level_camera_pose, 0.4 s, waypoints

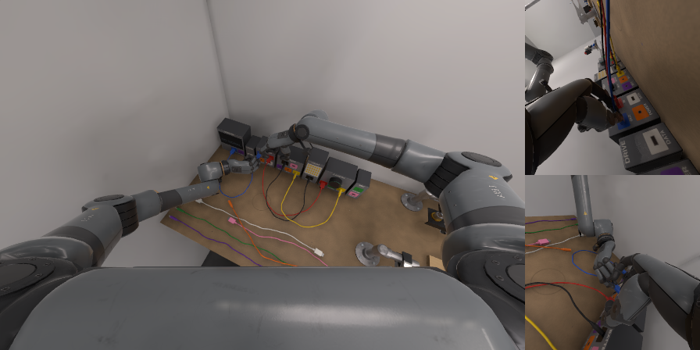R 49 568 438, -5 100 -1, -97 -5 23, 25, tips 17 18 108, 27 75 109, 6 44 75, -13 40 67. L -34 643 493, 51 21 83, -86 10 50, 0, tips 25 -43 123, 25 -62 123, 6 -35 76, -12 -33 68. Base. Head 0 58. Camera 1548, 0 85 53, 100 0 0
R512642359495600499403495523025t500500500i500500500m500500500r500500500 L491661373551521583414510550000t500500500i500500500m500500500r500500500 B500500500 E500500

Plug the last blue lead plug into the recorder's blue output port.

R512642360495600499403495524025t499500500i500499500 L492661374551520584414510550015t501526500i501488499m500499500
